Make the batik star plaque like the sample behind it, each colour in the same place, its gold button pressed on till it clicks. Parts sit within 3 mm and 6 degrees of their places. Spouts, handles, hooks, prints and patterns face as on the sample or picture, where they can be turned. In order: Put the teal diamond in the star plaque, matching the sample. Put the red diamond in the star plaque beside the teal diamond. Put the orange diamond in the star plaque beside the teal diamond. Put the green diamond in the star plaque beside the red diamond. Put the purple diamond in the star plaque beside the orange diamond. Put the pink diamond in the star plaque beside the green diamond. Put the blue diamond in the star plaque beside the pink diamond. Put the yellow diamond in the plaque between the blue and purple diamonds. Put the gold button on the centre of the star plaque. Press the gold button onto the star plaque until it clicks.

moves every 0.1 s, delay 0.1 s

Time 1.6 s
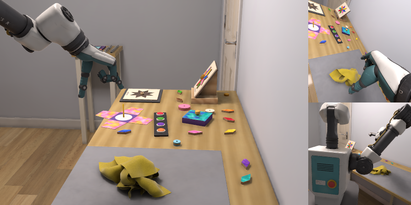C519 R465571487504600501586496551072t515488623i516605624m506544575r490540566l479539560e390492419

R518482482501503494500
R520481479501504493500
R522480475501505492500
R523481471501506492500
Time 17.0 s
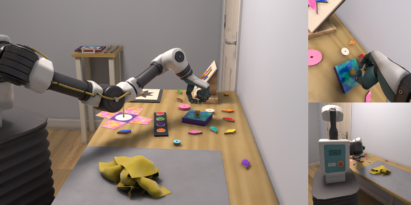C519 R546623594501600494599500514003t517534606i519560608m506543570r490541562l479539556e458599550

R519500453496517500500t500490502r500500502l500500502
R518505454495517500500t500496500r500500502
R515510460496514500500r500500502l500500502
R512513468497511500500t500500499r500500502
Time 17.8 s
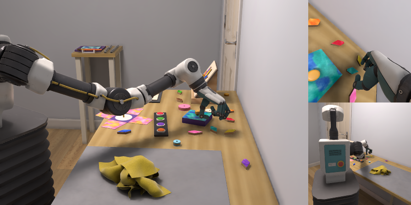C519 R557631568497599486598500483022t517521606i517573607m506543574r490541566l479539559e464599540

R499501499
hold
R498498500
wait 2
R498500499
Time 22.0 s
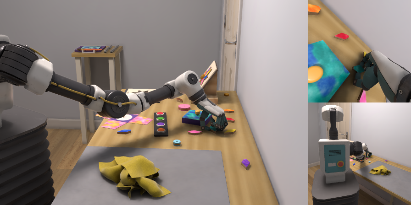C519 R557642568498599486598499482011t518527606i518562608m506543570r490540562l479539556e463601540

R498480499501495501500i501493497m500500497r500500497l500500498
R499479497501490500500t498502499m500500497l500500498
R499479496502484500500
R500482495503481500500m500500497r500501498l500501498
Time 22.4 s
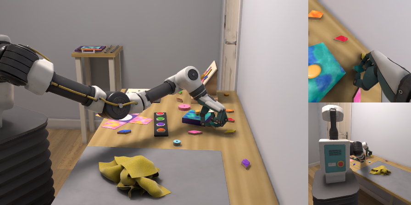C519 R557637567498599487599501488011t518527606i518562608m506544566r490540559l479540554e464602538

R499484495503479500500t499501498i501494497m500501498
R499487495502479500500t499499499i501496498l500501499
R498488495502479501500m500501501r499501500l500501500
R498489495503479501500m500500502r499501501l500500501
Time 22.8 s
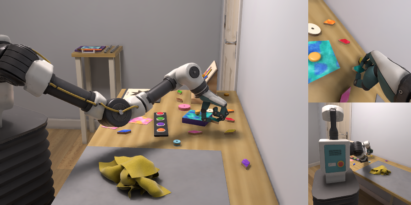C519 R557631566501599490599501516012t517526606i518562608m506544564r490541557l479541552e465605528

R498490494503479501500l500500502
R498490494502479501500i500497499m500500502r500500501
R497491493502479501500m500500501r500500501
R497491493502479501500
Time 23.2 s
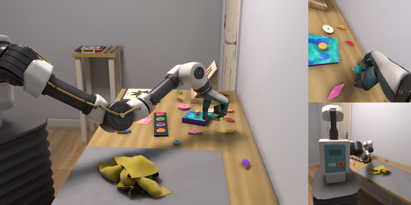C519 R557628564502600493590501543013t516525606i518561607m506544566r490542558l478541553e468605519

R496492493502479501500
R496492493502479501500
R496493493502479502500
R496494492502480502500
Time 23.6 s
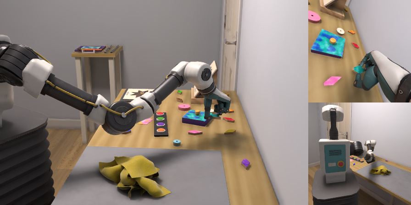C519 R556625561502600496574501567013t516525606i518561608m506544566r490542559l478541554e471602510

R495494492502479502500
R494494491501479501500
R494494491501479501500
R493495491501480501500
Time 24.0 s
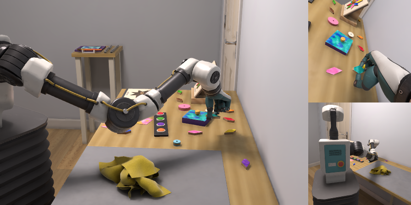C519 R555624558501600498552501586013t516525606i518561608m506544566r490542559l478541554e474597505

R492496491501479502500
R492496490501479502500
R491496490500479502500
R490496489500480501500
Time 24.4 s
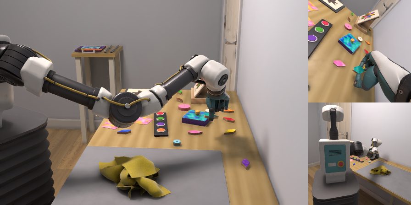C519 R552623555499600500525501597013t516525606i518561608m506544566r490542559l478541554e476593504

R490497489500479501500
R490498488500480501500
R490498490500483501500
R490498492500486501500
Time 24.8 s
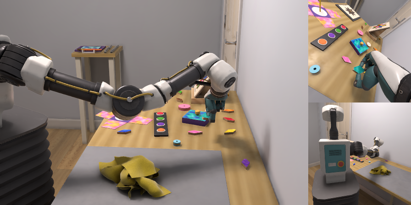C519 R549622551498600499497501600013t516525606i518561608m506544566r490542559l478541554e478588507

R492498493500490500500
R493498495500493500500
R495498496499496500500
hold
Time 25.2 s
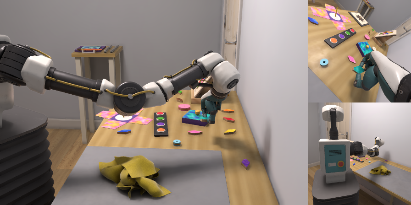C519 R547623548497600499481501598013t516525606i518561608m506544566r490542559l478541554e479585508

R497498499500499500500
hold
hold
hold
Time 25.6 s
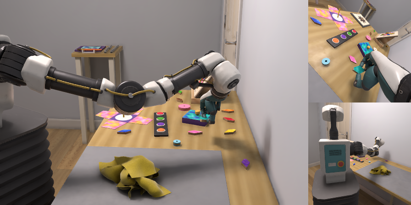C519 R547623548497600499479501598013t516525606i518561608m506544566r490542559l478541554e479585508

hold
hold
R497498500
R496498500
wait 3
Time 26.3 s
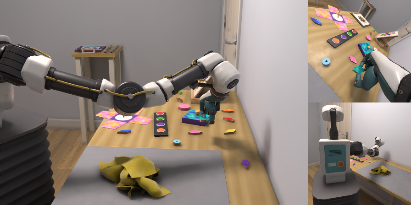C519 R546623548497600499480501598013t516525606i518561608m506544566r490542559l478541554e479586508

B502501503
B507503511
B514506524
B522509537
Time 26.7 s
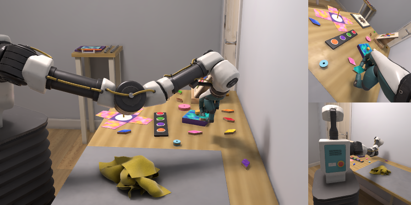C519 R546622553497600499478500597013t516525606i518561608m506544566r490542559l478541554e480586510

B529512548
B535515557
B540518566
B544519573
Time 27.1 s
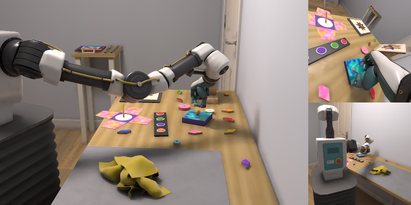C519 R542623595497600498463501593013t516525606i518561608m506544566r490542559l478541554e483586539

B546521577
Rt501500500m500500501 B547522580
B547522579
B545520576
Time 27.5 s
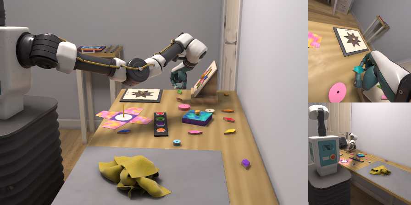C519 R521623664498600497441501581013t517525606i518561607m506544567r490542559l478541554e477586599

B543519572
B539518566
B534515557
B528512546
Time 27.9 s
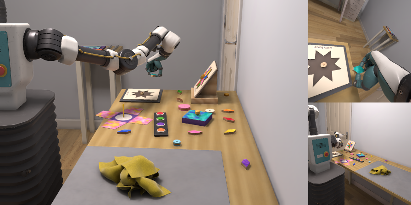C519 R497623707498600497428501569013t517525606i518561607m506544567r490542559l478541554e466586631

B521509535
B513505523
B506502511
hold
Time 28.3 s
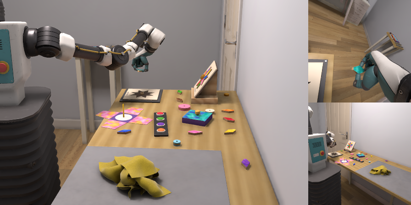C519 R481623727499600497421501562013t517525606i518561607m506544567r490542559l478541554e456586652

hold
hold
hold
R498500491500496500500
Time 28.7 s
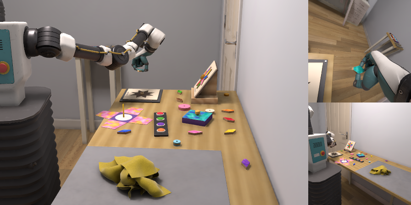C519 R481623727499600497421501562013t517525606i518561607m506544567r490542559l478541554e455586653

R499501479500492501500
R501501466500487501500
R501501458499483501500
R501501454499481501500
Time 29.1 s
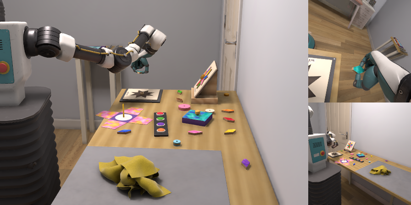C519 R481624718498600497414500551013t517525606i518561607m506544567r490542559l478541554e459587647

R501502453499481501500t500502499i501497498m500500499
R502504452499481501500t500503499i501496498m500500498r500500499l501500499
R501507454499481501500m500500497r500501498l501500498
R500513460499483501500t500504499i501495498
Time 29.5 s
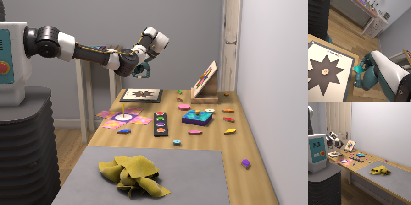C519 R482626700499600495404500528012t518526606i518561607m506544566r490542559l478541553e468587632

R500518467499486500500t499504498i501494497m500501498r500501498l500501498
R500519478499491500500t499502498
R500517488499496500500t498499499i500496498
R499512495t499499499i500497498m500499501r500499501l500499501
